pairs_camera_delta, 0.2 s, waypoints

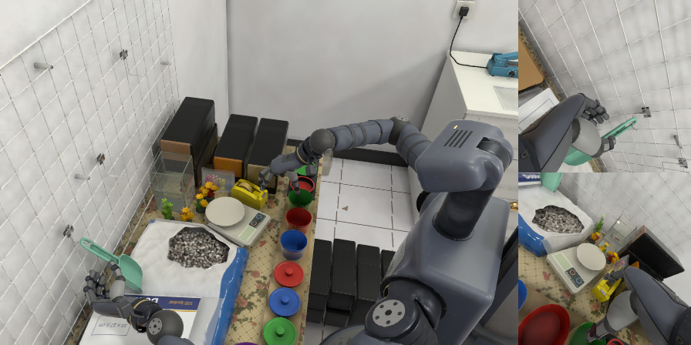R 66 49 1324, -4 74 67, -98 -15 11, 96, tips 15 -9 124, 24 103 125, 6 103 125, -10 40 66, -21 39 60. L -358 226 963, -38 -70 61, 86 -51 -6, 32, tips 15 -24 124, 21 -70 125, 4 -71 125, -12 -71 122, -27 -73 109. Base. Camera 1044, 3 -74 -67

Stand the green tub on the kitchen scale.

R: position x=+45 y=-1 z=+12 rotation rx=-0.1 ry=+0.2 rz=-0.5 thumb thumb_x=+0 thumb_y=+0 thumb_z=+0 index index_x=+0 index_y=+1 index_z=+0 middle middle_x=+0 middle_y=+0 middle_z=+0 ring ring_x=+0 ring_y=+0 ring_z=+0 little little_x=+1 little_y=+0 little_z=+0 | L: position x=+0 y=+0 z=+0 grip=+1 thumb thumb_x=+0 thumb_y=+1 thumb_z=+0 index index_x=+0 index_y=+0 index_z=+0 middle middle_x=+0 middle_y=+0 middle_z=+0 ring ring_x=+0 ring_y=+0 ring_z=+0 little little_x=+0 little_y=+0 little_z=+0 | base forward=+0 left=+0 turn_left=+0.0
